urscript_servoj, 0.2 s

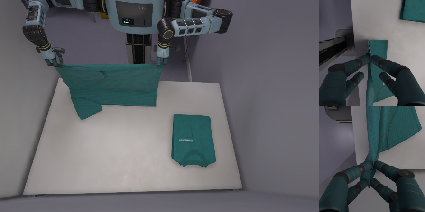R joints 108 107 -107 120 85 -92 14, 327 -460 274, 1 0 -100, 100 0 1, 1, tips 19 -6 130, 19 11 131, -19 2 130, -19 -14 130. L joints 109 53 -94 128 -74 92 74, 356 155 366, -1 0 -100, 100 0 -1, 0, tips 19 5 129, 19 -11 130, -19 -23 131, -19 22 131. Torso joints 821. Base. Camera 963 75 1056, -43 9 -90, 1 100 9
servoj([1.8828, 1.8596, -1.8733, 2.0983, 1.4913, -1.6052, 0.2481]) # right
rq_move(253) # right
set_thumb([0.019, -0.006, 0.130]) # right
set_index([0.019, 0.011, 0.131]) # right
set_middle([-0.019, 0.002, 0.130]) # right
set_ring([-0.019, -0.014, 0.130]) # right
servoj([1.9081, 0.9337, -1.6458, 2.2287, -1.2862, 1.6076, 1.2948]) # left
rq_move(255) # left
set_thumb([0.019, 0.005, 0.129]) # left
set_index([0.019, -0.011, 0.130]) # left
set_middle([-0.019, -0.023, 0.131]) # left
set_ring([-0.019, 0.022, 0.131]) # left
set_torso([0.821])
set_base([0.000, 0.000, 0.0000])

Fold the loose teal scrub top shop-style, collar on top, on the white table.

servoj([1.8598, 1.7390, -1.9209, 1.9938, 1.5030, -1.5550, 0.2627]) # right
rq_move(255) # right
set_thumb([0.018, 0.021, 0.112]) # right
set_index([0.019, -0.029, 0.101]) # right
set_middle([-0.019, -0.033, 0.099]) # right
set_ring([-0.019, 0.021, 0.105]) # right
servoj([1.8764, 0.8751, -1.6834, 2.0880, -1.3131, 1.5964, 1.2050]) # left
set_thumb([0.019, -0.005, 0.124]) # left
set_index([0.019, 0.004, 0.123]) # left
set_torso([0.822])
